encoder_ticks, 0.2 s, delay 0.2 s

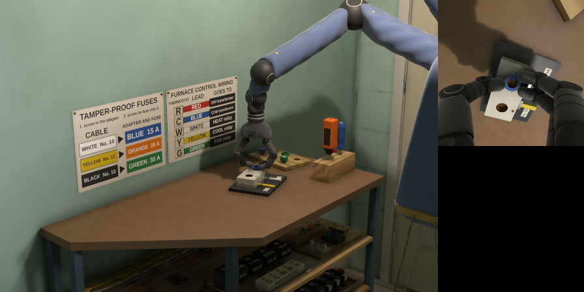R joints 113 8 -121 95 -61 20 -38, 760 83 53, 0 0 -100, -82 -57 0, 21, tips 0 -22 157, 15 21 161, -15 23 161. Torso joints 637. Camera -669 1781 808, 66 -69 -29, -73 -69 -1
3332,2135,674,3133,1358,2275,1614,21,0,-22,157,15,21,161,-15,23,161,637

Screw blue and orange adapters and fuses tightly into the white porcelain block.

3280,2157,750,3122,1275,2235,2116,6,0,-10,152,15,9,154,-15,10,154,636
